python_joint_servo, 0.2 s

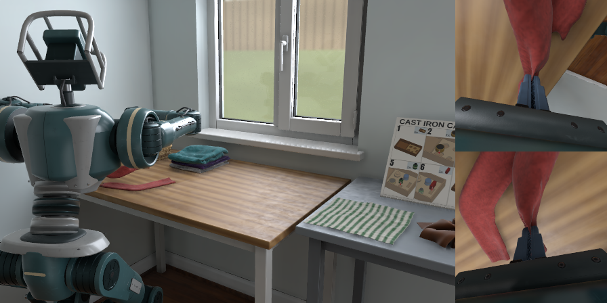R joints 89 13 -89 81 -91 91 -67, 485 -5 832, 1 0 -100, 70 72 0, 3. L joints 100 40 -102 109 90 -88 -37, 437 173 832, 4 13 -99, -96 27 -1, 3. Torso joints 263. Base. Camera -1077 -688 1291, 95 18 -24, 18 -98 -1
right.servo_j([1.559, 0.221, -1.547, 1.422, -1.592, 1.589, -1.167])
right.gripper.move(0.003)
left.servo_j([1.744, 0.697, -1.781, 1.901, 1.576, -1.542, -0.649])
left.gripper.move(0.003)
torso.move(0.263)
base.move(0.000, 0.000, 0.000)

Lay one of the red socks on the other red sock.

right.servo_j([1.561, 0.307, -1.544, 1.526, -1.587, 1.595, -1.163])
right.gripper.move(0.000)
left.servo_j([1.754, 0.631, -1.779, 1.918, 1.606, -1.547, -0.553])
left.gripper.move(0.000)
